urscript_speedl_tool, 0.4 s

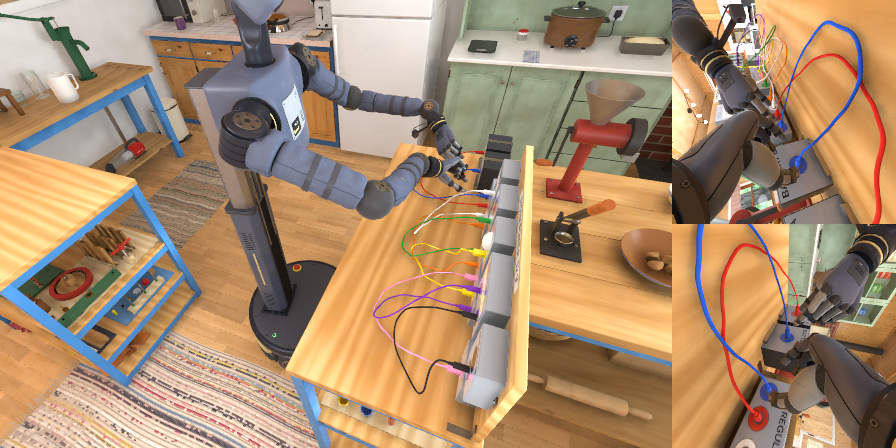R 380 747 917, 76 59 -28, 35 0 94, 29, tips 15 16 125, 15 77 126, 6 44 74, -10 40 66, -22 39 59. L 402 746 1056, 74 60 -31, 38 0 92, 29, tips 15 -17 124, 15 -77 125, 7 -44 74, -10 -40 66, -22 -39 59. Base. Camera 1691, -5 70 71, 100 7 0

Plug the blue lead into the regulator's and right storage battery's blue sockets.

speedl(in_tool([-0.044, 0.006, -0.217, 0.00, 0.00, 0.00]), a=5) # right
rq_move(178) # right
set_thumb([0.000, 0.000, 0.000]) # right
set_index([0.000, 0.000, 0.000]) # right
set_middle([0.000, 0.000, 0.000]) # right
set_ring([0.000, 0.000, 0.000]) # right
set_little([0.000, 0.000, 0.000]) # right
speedl(in_tool([-0.075, 0.001, -0.187, 0.00, 0.00, 0.00]), a=5) # left
rq_move(180) # left
set_thumb([0.000, 0.000, 0.000]) # left
set_index([0.000, 0.000, 0.000]) # left
set_middle([0.000, 0.000, 0.000]) # left
set_ring([0.000, 0.000, 0.000]) # left
set_little([0.000, 0.000, 0.000]) # left
set_base([0.000, 0.000, 0.000])
